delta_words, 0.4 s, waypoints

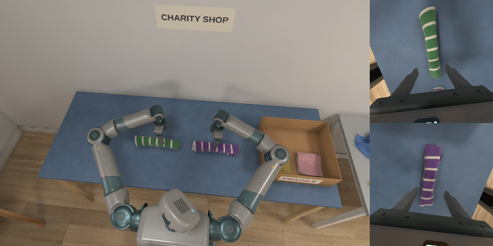R 168 1279 670, -4 100 0, -11 0 -99, 86. L -159 1279 705, 4 100 0, 11 0 99, 89. Base. Camera 2245, -1 85 53, 100 2 0

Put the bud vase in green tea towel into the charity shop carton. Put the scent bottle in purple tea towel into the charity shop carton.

R right 14 down 17 away 12 tipright 2 open 4 L left 52 down 17 away 19 tipleft 2 open 5 B500500500
